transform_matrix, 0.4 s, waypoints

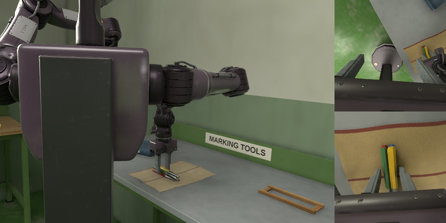R 421 -240 909, 0 0 -100, 52 -85 0, 38. L 512 -5 1203, 0 0 -100, 0 -100 0, 110. Base. Camera -711 -104 1326, 98 -13 -15, -12 -99 3
right matrix: 0.853 0.522 -0.003 0.421 0.522 -0.853 0.002 -0.240 -0.001 -0.003 -1.000 0.909; gripper: 0.038
left matrix: 1.000 -0.001 -0.001 0.512 -0.001 -1.000 0.002 -0.005 -0.001 -0.002 -1.000 1.203; gripper: 0.110
base: 0.000 0.000 0.000

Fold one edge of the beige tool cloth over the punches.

right matrix: 0.853 0.522 0.001 0.407 0.522 -0.853 -0.004 -0.232 -0.001 0.004 -1.000 0.929; gripper: 0.032
left matrix: 1.000 -0.001 0.000 0.513 -0.001 -1.000 0.001 -0.005 0.000 -0.001 -1.000 1.203
